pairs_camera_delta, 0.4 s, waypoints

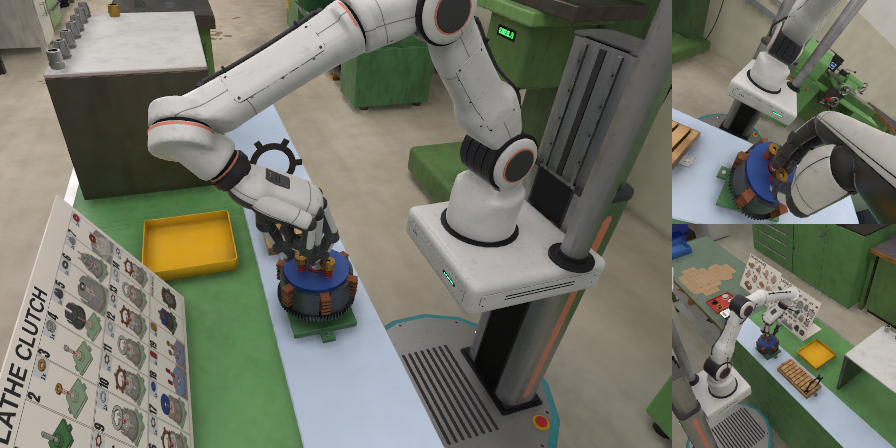R -68 49 820, 4 79 62, 99 -10 5, 17, tips 24 52 175, 35 87 179, 10 92 180, -14 58 86, -30 57 79. Base. Camera 1498, 4 -81 -59

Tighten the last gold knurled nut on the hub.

position x=+13 y=-7 z=-17 rotation rx=+0.5 ry=-33.9 rz=-25.0 grip=+3 thumb thumb_x=-2 thumb_y=-4 thumb_z=+0 index index_x=-1 index_y=+1 index_z=-1 middle middle_x=+0 middle_y=+1 middle_z=+0 ring ring_x=+0 ring_y=+0 ring_z=+2 little little_x=+0 little_y=+0 little_z=+2 | base forward=+0 left=+0 turn_left=+0.1
